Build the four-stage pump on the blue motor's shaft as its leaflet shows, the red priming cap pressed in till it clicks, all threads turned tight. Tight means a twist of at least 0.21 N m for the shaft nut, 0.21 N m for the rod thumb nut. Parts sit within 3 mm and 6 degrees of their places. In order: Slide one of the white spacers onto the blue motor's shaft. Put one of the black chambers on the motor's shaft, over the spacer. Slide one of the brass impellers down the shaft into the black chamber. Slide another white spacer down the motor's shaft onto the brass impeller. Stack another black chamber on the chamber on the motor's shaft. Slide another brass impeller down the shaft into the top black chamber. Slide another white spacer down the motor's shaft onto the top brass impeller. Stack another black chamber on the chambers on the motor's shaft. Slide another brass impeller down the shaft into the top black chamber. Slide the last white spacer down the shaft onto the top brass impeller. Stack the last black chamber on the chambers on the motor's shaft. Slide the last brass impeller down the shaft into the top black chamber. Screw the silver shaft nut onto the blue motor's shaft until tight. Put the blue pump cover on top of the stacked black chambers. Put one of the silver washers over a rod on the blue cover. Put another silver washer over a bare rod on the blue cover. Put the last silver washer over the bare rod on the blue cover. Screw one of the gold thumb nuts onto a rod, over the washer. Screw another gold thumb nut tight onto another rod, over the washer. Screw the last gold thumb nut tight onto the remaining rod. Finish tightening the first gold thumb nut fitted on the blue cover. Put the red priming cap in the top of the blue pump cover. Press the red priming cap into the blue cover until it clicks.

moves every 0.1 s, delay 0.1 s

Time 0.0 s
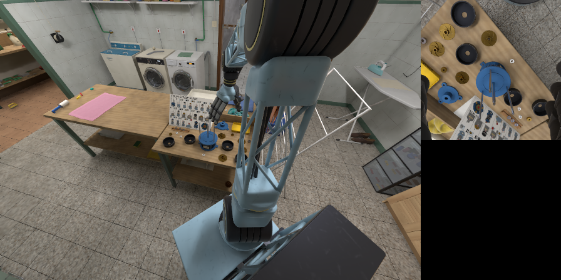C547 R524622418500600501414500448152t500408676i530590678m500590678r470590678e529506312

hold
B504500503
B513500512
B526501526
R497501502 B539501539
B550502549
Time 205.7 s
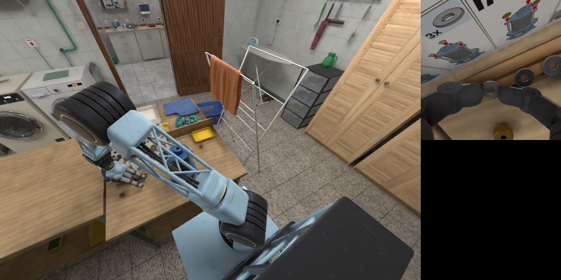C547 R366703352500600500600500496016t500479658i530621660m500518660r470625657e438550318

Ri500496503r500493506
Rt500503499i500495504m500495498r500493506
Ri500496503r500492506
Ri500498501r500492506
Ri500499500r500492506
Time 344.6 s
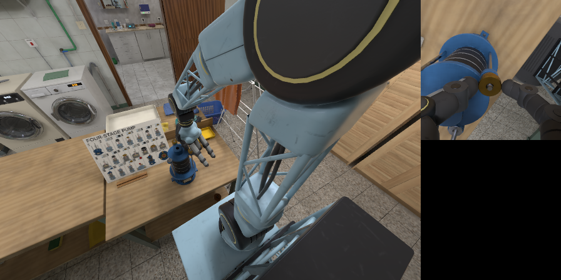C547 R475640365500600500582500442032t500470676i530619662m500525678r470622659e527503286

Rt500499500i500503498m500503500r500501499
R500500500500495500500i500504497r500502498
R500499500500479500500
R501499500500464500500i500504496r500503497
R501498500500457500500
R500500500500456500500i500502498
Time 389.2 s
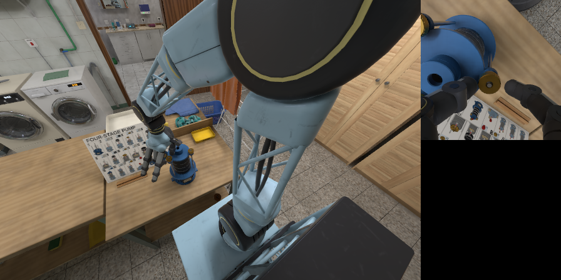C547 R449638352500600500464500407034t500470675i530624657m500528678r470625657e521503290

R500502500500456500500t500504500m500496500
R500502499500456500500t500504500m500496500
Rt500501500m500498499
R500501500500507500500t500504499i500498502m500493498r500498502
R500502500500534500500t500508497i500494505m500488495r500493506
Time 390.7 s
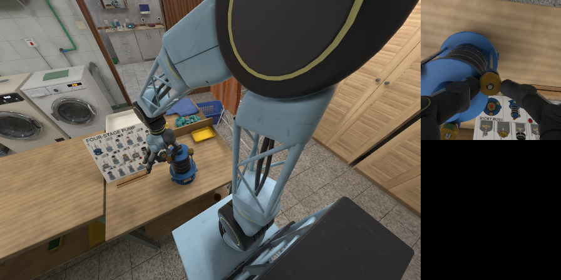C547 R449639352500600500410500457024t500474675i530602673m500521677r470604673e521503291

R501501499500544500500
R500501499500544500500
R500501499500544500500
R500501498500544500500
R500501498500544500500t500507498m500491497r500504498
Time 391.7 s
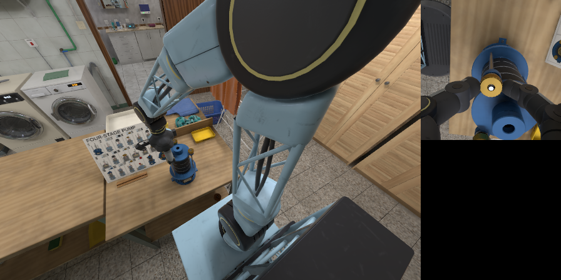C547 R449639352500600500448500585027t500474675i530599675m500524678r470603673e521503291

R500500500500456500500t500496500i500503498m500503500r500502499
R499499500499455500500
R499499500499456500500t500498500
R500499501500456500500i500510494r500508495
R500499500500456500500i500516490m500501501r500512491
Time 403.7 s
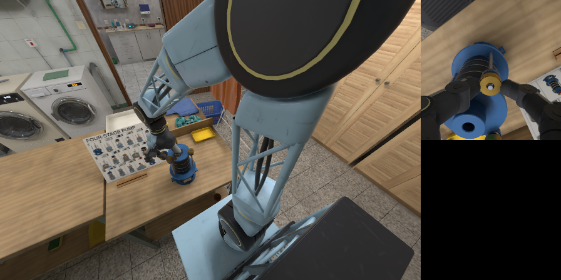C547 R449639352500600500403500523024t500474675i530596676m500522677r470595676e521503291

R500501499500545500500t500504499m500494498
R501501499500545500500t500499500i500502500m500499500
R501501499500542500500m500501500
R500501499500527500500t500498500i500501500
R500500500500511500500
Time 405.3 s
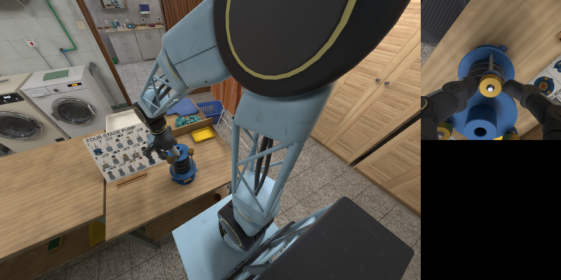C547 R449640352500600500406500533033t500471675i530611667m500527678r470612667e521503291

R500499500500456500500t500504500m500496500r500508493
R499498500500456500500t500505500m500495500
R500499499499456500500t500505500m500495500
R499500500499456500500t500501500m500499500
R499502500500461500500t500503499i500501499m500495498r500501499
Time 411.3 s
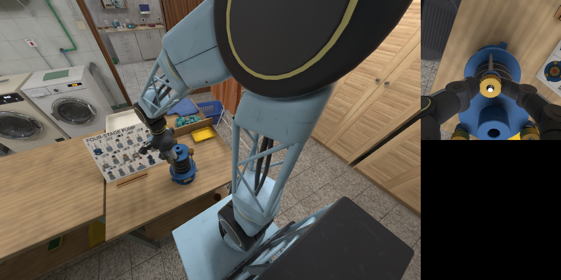C547 R449640352500600500429500570025t500474676i530619662m500522678r470618663e521503291

R501500500500528500500t500499500m500502500r500505496
Rt500498500m500502500
Rt500498500m500502500
Rt500496500m500503500
Rt500497500i500501500r500501500
R500500500500491500500r500501499
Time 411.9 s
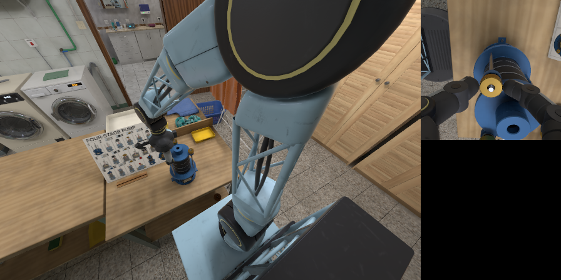C547 R449640352500600500455500589031t500472676i530624657m500526678r470623658e521503291

R500501500500475500500
R500501500500461500500r500501499
R500501500500456500500
R500501500500456500500
R500501500500456500500
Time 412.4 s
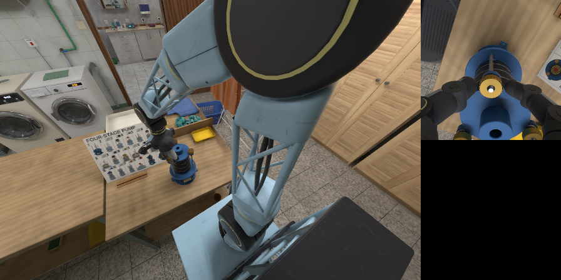C547 R449640352500600500420500560035t500470676i530625657m500528678r470623659e521503291

R499501500500456500500
R499500500499456500500t500501500m500498500
R500500500499457500500t500505500m500495500
R500500501500457500500t500508500m500491500
R500500500500467500500t500511500m500490500
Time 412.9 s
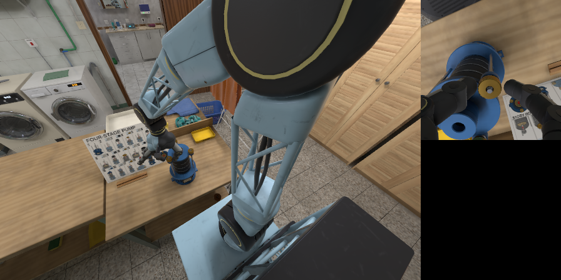C547 R449640352500600500401500488032t500471676i530625657m500526678r470623659e520503291

Rt500505498i500498502m500492497r500501499
R499500500500502500500t500515493i500494505m500477489r500498502
R499500501500511500500t500525488i500493506m500463479r500494505
R500500501500517500500t500527487i500493506m500462478r500491507
R500499501500523500500t500529487i500492506m500460479r500491507
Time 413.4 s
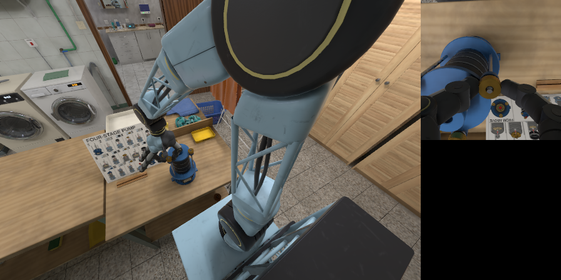C547 R449641352500600500406500466023t500474675i530620661m500521677r470620661e520503292

R500499500501531500500i500492506r500494505
R500499501501538500500t500528488i500492506r500497502
R501499500500539500500i500492505
R501499500500536500500r500498501
R501499500500533500500i500497502r500497502
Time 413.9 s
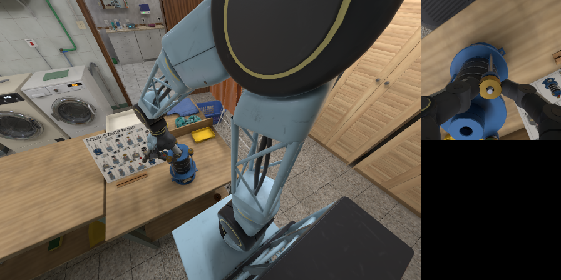C547 R449641352500600500402500519022t500475675i530610669m500521677r470609670e520503292

R501499500500532500500i500495503r500497502
R501499500500532500500r500496502
R501499500500531499500i500497501r500498501
R501499499500531499500i500499500
R501499500500532500500i500498501m500459478r500497501
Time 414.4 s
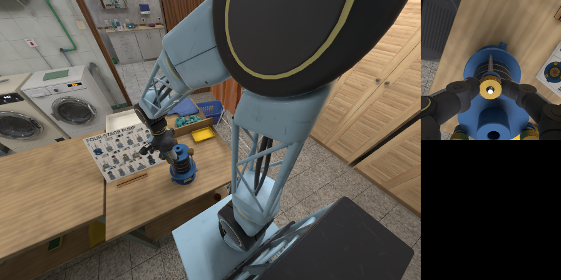C547 R449641352500600500426500568023t500475675i530602674m500521677r470604672e520503291

R501499500500526500500t500514495i500499501m500478491r500498501
R502499500500516499500t500499500i500500501m500499500r500501500
Ri500501500m500501500r500502499
R503499500500502500500t500499500
R501500500t500499500i500502498
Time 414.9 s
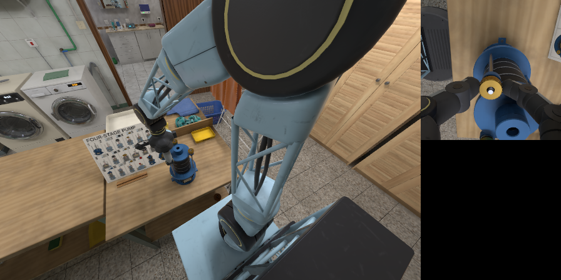C547 R449640352500600500455500589027t500474675i530603674m500524678r470604673e520503291

Ri500503498m500499499
Rt500496500i500503498m500501499
R500500500500497500500i500504497
R500500500500483500500m500502500
R500500500500467500500t500500499i500505497m500501500
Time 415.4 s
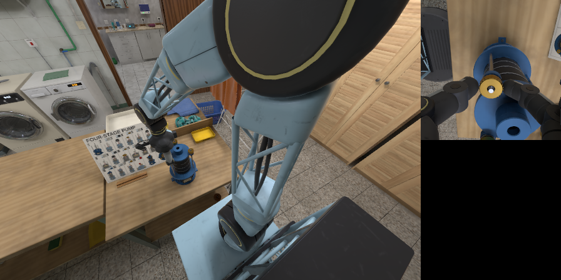C547 R449641352500600500454500589030t500471675i530598676m500525677r470604672e520503291

R500500500500457500500t500501500i500505497
R500500500500456500500i500512492m500501500r500509495
R500500500499456500500t500500501i500523484m500502501r500514490
R499500500499456500500t500499501i500521485r500515489
R499500500500456500500i500515489r500510491
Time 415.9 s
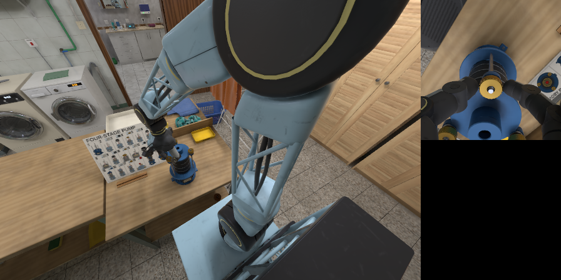C547 R449641352500600500409500541032t500471675i530604673m500526678r470612667e520503291

R499499500500456500500t500502500i500512490m500497500r500512490
R500499500500456500500t500506500m500493500r500509492
R500500501500460500500t500509500m500490500
R500500500500476500500t500502500m500497499
R500500500500494500500t500510496i500500499m500485493r500501499
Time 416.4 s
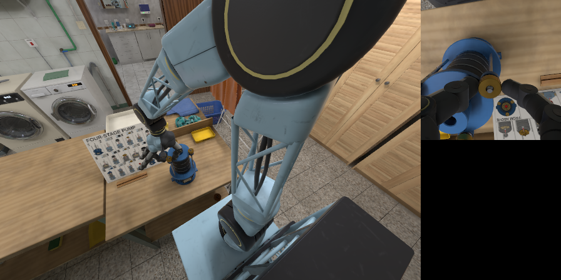C547 R449640352500600500408500462025t500474676i530622659m500522679r470621660e520503291

R500500500500507500500t500520491i500496503m500469484r500498502
R500500501500514500500t500528487i500493506m500461479r500494504
R500499501500521500500i500493505r500493506
R500499500500527500500t500528488i500495504m500460479r500493505
R500499500500534500500i500495503r500496503
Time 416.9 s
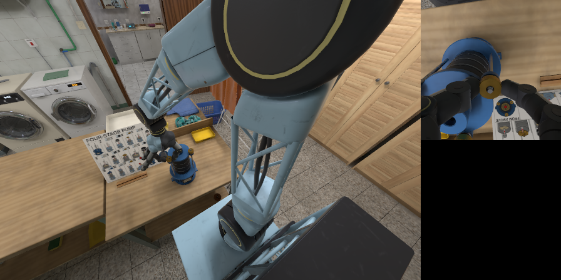C547 R449641352500600500403500476022t500475675i530614666m500521677r470613666e520503292

R500499500500539500500i500494504r500497502
R500499500500539500500r500496503
R501499500501536500500i500494503r500498501
R500499498500533500500
R499499496500532499500
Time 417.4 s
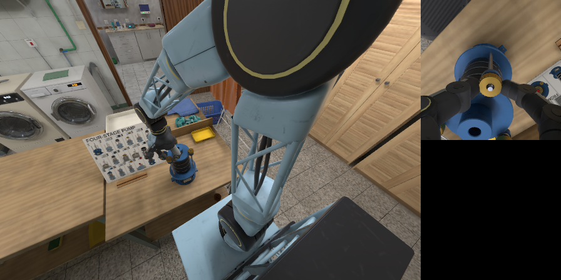C547 R449641353500600500407500536022t500475675i530606671m500520677r470608670e520503291

R500500498500532499500i500495503r500497502
R500500499500531500500i500494503r500495503
R500500498500531500500
R498500497500530500500t500521492i500498501m500469486r500499501
R498500497500521500500t500507498i500502499m500489497r500502499
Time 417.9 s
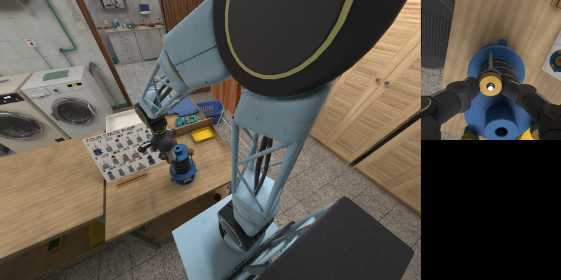C547 R450641353500600500438500579022t500476675i530598675m500521677r470604673e520503291

R499500498500510500500t500499500i500504498m500499500r500503498
R500500499m500500499
Rt500499500i500502499m500500499
Rt500499500r500502498
Rt500497500m500501500r500502498
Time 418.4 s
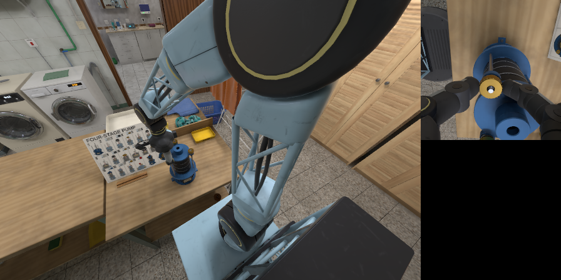C547 R449640352500600500455500589027t500474675i530601674m500524677r470602674e521503291

Rt500496500m500501500r500502499
R500500500500491500500t500497500m500501500r500507496
R500500500500475500500t500500499
R500500500500462500500t500501500
R500500500500457500500i500508496m500501500r500508494
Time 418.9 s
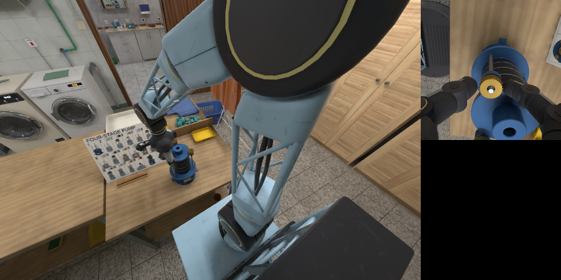C547 R449640352500600500442500582031t500471675i530601674m500525677r470604673e520503291

R500500500499456500500t500500501i500511494r500509493
R500500500499456500500t500499500i500511493m500502500r500510493
R499500500500456500500t500499500i500508494r500508494
R499500500500456500500t500501500i500513489m500500501r500516487
R499499500500456500500t500505500m500495500
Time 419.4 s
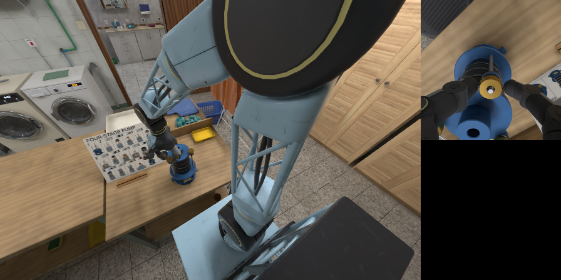C547 R449641352500600500402500519033t500471676i530611668m500527677r470612667e520503291

R500500501500456500500t500509500m500492500
R500500500500467500500t500507500
Rt500506498i500503497m500492497r500502498
R499500500500502500500t500515493i500499500m500476489r500498501
R499500501500511500500t500526488i500496503m500462480r500495504
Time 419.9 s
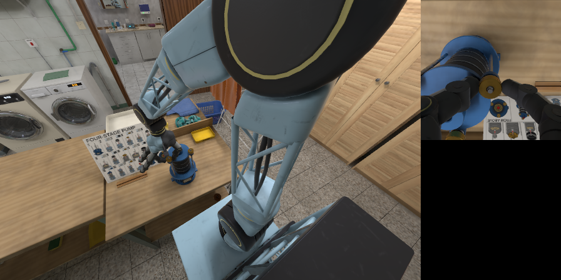C547 R449640352500600500409500460026t500474677i530621661m500523678r470622659e520503291

R500500501500518500500t500527487i500494505m500462479r500493506
R500499501500523500500t500529487i500495504m500460479r500494504
R500499501500531500500i500496503r500495503
R500499501500538500500t500528488i500497502r500496503
R500499501501540500500i500497502r500493504
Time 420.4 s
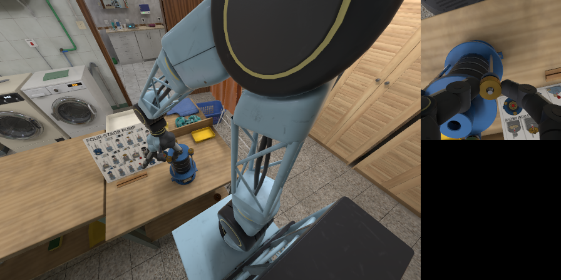C547 R449641352500600500400500490022t500475675i530611668m500521677r470610668e520503292

R500499500501537500500
R500499499500534500500i500499501r500497502
R500500499500533500500i500498501r500496502
R500500498500532500500i500499500r500496502
R500500498500532500500r500497501
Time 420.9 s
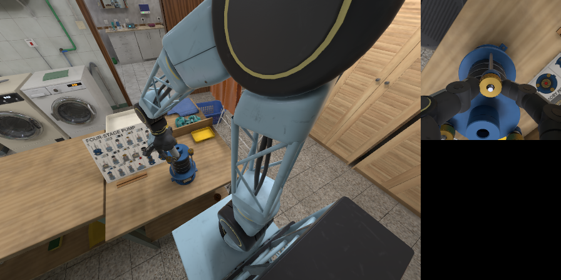C547 R449641352500600500414500551022t500476675i530608670m500521677r470605672e520503291

R501500500500532500500r500497501
R501500500500532499500r500496501
R503500501500526499500t500514495i500503498m500479492r500498501
R504500502500515500500t500499500i500501499m500499500r500502499
R503500501500506500500t500499500m500501500r500503499
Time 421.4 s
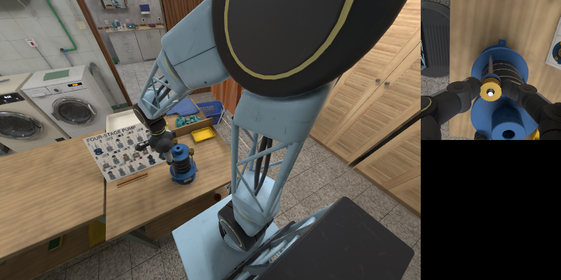C547 R449641352500600500450500587022t500476675i530602674m500522677r470598675e521503291

Rt500499500
Rt500499500
Rt500498500i500507496m500500499r500502499
Rt500496500i500510494m500503500r500504498
R500500500500497500500
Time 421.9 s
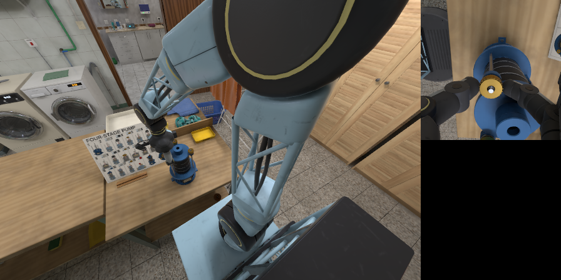C547 R449641352500600500455500589028t500473675i530597677m500524677r470601674e520503291

R500499500500483500500t500499500m500502500
R500499500500467500500t500499500i500508495r500510493
R500500500500458500500i500514490m500501500r500514490
R500500500499456500500i500512492m500501501r500515489
R500500500499456500500i500515488r500512491
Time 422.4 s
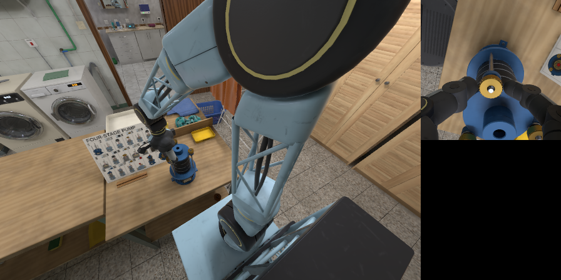C547 R449640352500600500425500567033t500471675i530607671m500527677r470611667e521503291

R499500501500456500500i500513490r500508494
R499500500500456500500i500509493r500505496
R499500500500456500500t500502501i500509492m500496500
R500500500500456500500t500506501m500493500
R500500500500460500500t500509501m500490500
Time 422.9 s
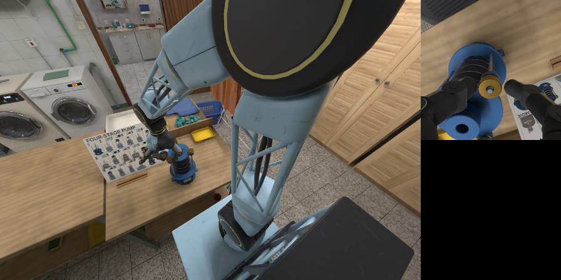C547 R449640352500600500400500496033t500470675i530621660m500527678r470624658e520503291

R500500500500476500500t500504500m500494500
R500500500500494500500t500506498i500500501m500492497r500499500
R500500500500507500500t500516493i500494505m500476489r500495504
R500500500500514500500t500527488i500493506m500462480r500493506
R500500501500521500500t500529486i500490508m500458477r500492506
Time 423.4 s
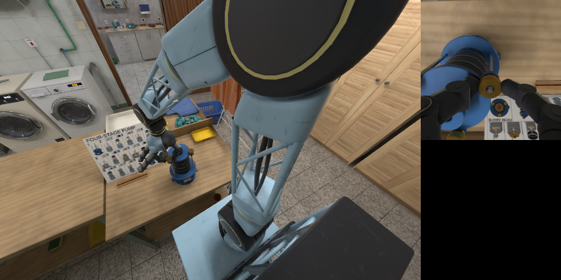C547 R449640352500600500407500463024t500474676i530624657m500522678r470623658e520503291

R500499500500527500500t500530486i500493505m500457476r500492506
R500499500500534500500i500495503r500492506
R500499500500539500500t500529487i500498501r500492505
R500499500500539500500i500501499r500492505
R500499500500535500500m500457477r500492505
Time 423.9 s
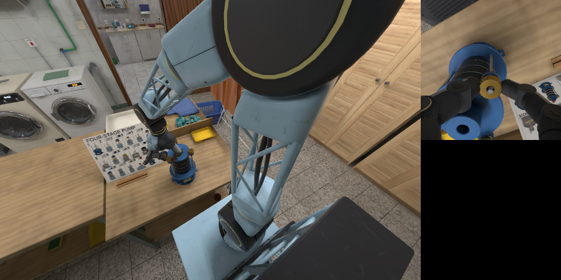C547 R449641352500600500401500512023t500475676i530605672m500521678r470611667e520503291

R501499502500532500500r500492505
R501499502500532500500i500505497r500492505
R501500500500532499500r500492504
R500500499501532499500
R501500501501532499500
